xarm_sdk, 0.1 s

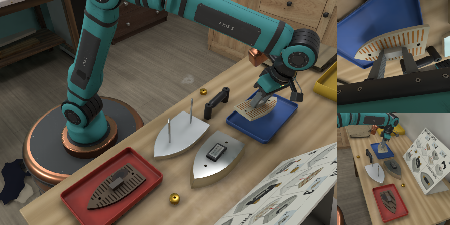R 708 298 77, -32 -1 -95, -20 -98 7, 35. Camera 1006 -390 668, -53 51 -68, 70 71 -1
arm.set_servo_cartesian([707.7, 298.0, 77.3, 175.5, 17.9, -12.8])
arm.set_gripper_position(272)

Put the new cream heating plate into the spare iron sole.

arm.set_servo_cartesian([685.1, 255.1, 104.6, 172.8, 8.1, -43.1])
arm.set_gripper_position(180)
